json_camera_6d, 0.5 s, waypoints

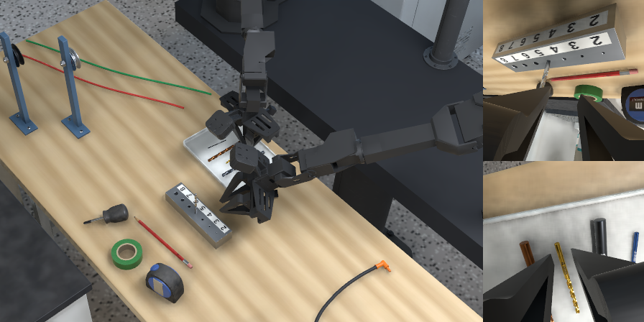R 12 -36 1798, -7 67 74, 68 57 -45, 15. L -35 85 1611, -78 39 49, -1 77 -64, 22. Camera 1383, 3 -64 -77
{"right": {"position": [0.012, -0.036, 1.798], "rotation": [0.727, -0.476, 0.495, 0.683, 0.573, -0.453], "gripper": 0.015}, "left": {"position": [-0.035, 0.085, 1.611], "rotation": [0.625, 0.499, 0.601, -0.005, 0.772, -0.635], "gripper": 0.022}}

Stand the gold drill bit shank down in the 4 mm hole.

{"right": {"position": [0.011, -0.032, 1.803], "rotation": [0.728, -0.473, 0.496, 0.682, 0.572, -0.455], "gripper": 0.015}, "left": {"position": [-0.034, 0.085, 1.611], "rotation": [0.625, 0.500, 0.600, -0.006, 0.771, -0.636], "gripper": 0.022}}
